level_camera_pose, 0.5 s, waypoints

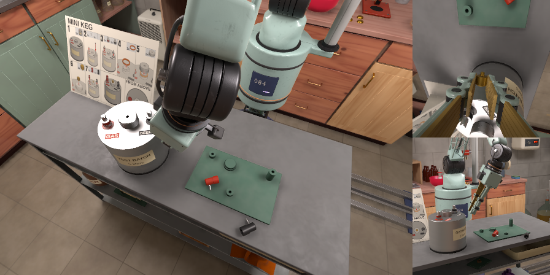R -89 483 341, -25 89 38, -51 21 -83, 20. Camera 671, 1 82 57, 100 -1 0
R478621335475589538449521417020

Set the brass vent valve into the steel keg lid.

R465607340443549566432517428012
